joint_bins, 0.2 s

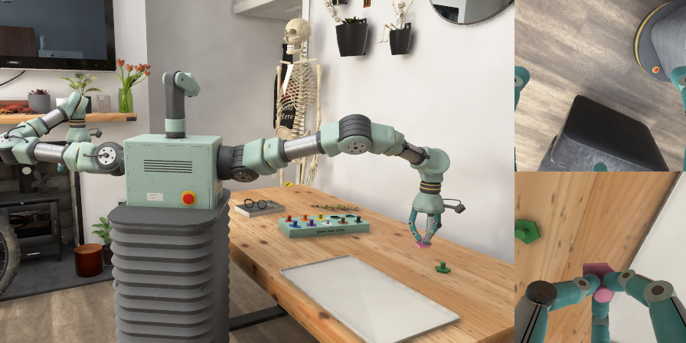R joints 47 123 -91 66 -74 79 -23, 2 -789 150, 0 0 -100, -42 91 0, 8, tips 0 -9 145, 11 6 145, -12 7 145. L joints 157 89 -123 121 -144 165 -128, 276 458 287, 0 0 -100, 0 -100 0, 142, tips 0 82 147, 71 -41 147, -71 -41 147. Torso joints 306. Base. Camera -1244 -362 609, 98 8 -21, 8 -100 2

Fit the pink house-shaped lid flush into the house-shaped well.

129 128 127 127 128 128 127 48 128 128 128 128 128 128 128 128 128 129 128 128 129 127 129 128 255 128 128 128 128 128 128 128 128 128 128 126 126 130
